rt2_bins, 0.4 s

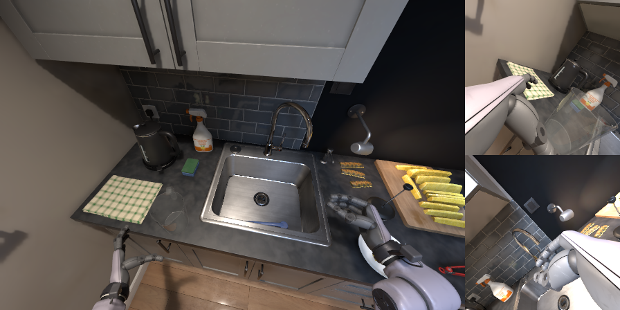R 538 -222 1164, 46 86 -20, 88 -47 0, 10, tips 15 34 124, 22 60 126, 5 59 125, -12 60 122, -31 61 109. L 365 343 997, 87 -32 -37, -35 -94 0, 96, tips 15 38 106, 29 -132 105, 5 -134 105, -19 -133 101, -45 -125 81. Base. Head 12 46. Camera 239 17 1615, 68 14 -72, 21 -98 0

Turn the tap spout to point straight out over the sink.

0 128 128 128 128 128 128 228 128 128 128 128 128 128 128 128 128 128 128 128 128 128 128 150 119 127 128 128 128 0 128 125 131 128 132 132 128 133 132 129 132 132 129 131 132 128 128 128 128 128
